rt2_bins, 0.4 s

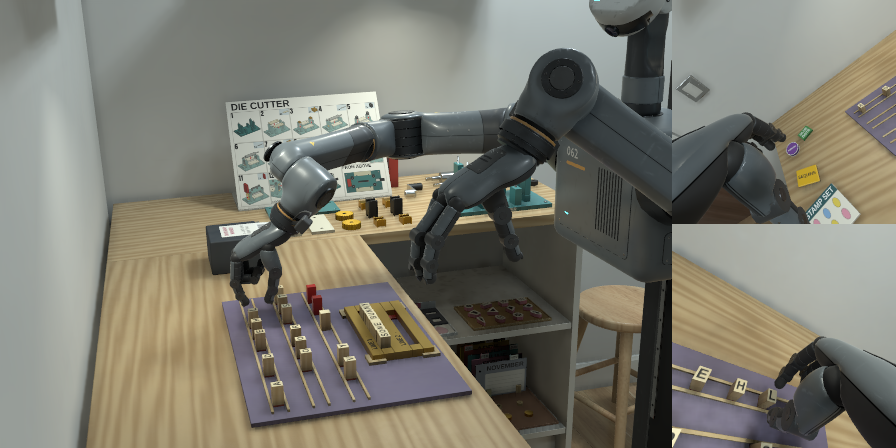R 679 -168 887, 0 1 -100, 94 -34 -1, 13, tips 17 26 124, 25 66 125, 6 44 75, -13 40 66. L 504 337 1111, 0 0 -100, -100 0 0, 96, tips 17 13 122, 29 -106 123, 6 -107 125, -18 -107 121. Camera 875 1169 1449, -24 -92 -31, -96 26 -4

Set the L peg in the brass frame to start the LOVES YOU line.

0 133 126 128 128 129 128 221 128 128 128 128 128 128 128 128 128 128 128 128 128 128 128 128 128 128 0 128 128 128 128 128 128 128 128 128 128 128 128
